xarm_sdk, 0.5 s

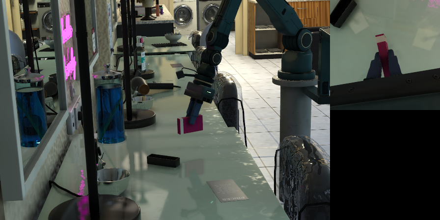R 423 254 838, 36 16 -92, 41 -91 -1, 15. Camera 555 2019 1309, -3 -97 -24, -100 4 -4
arm.set_servo_cartesian([422.8, 253.6, 838.1, -179.6, -23.2, 23.8])
arm.set_gripper_position(118)

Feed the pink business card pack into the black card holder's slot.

arm.set_servo_cartesian([479.2, 349.4, 845.3, -180.0, -21.3, -7.4])
arm.set_gripper_position(1)
